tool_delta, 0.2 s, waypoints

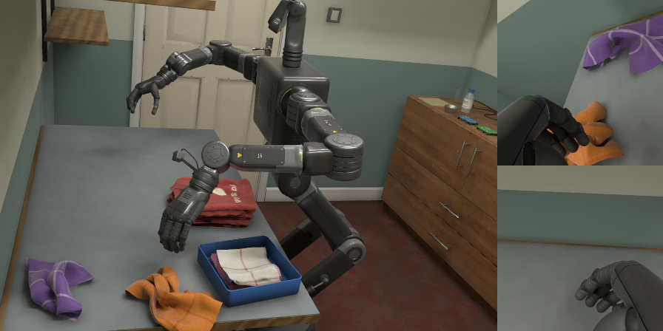R -298 615 1793, 3 82 -57, -100 -1 -6, 60, tips 15 9 125, 21 84 126, 4 85 125, -12 85 122, -28 87 109. L -86 682 1067, -2 100 -3, 56 4 83, 29, tips 15 -25 124, 21 -68 125, 4 -69 125, -13 -70 122, -28 -72 109. Base. Camera 784, 5 40 92, 99 -13 0

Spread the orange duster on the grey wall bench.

R500500500501501500499t500499500i500500500m500500501r500500500l501501500 L505491520501499497496t500501500i500499500m500500500r500500500l500500500 B500500500
